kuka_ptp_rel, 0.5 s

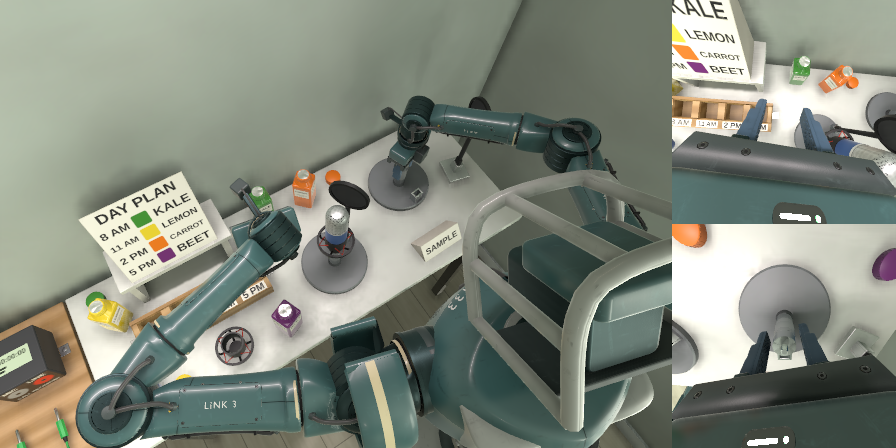R joints 86 14 -101 67 -89 77 17, 546 -64 84, 0 1 -100, 59 -80 0, 41. L joints 130 81 -120 140 -111 81 68, 397 316 258, 54 13 -83, 15 -99 -5, 48. Torso joints 346. Base. Camera 3 292 1040, 41 -14 -90, -28 -96 2

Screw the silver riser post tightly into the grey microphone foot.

R: PTP_REL {A1 -0.36, A2 0.20, A3 0.67, A4 0.29, A5 -0.72, A6 0.31, A7 -59.58}
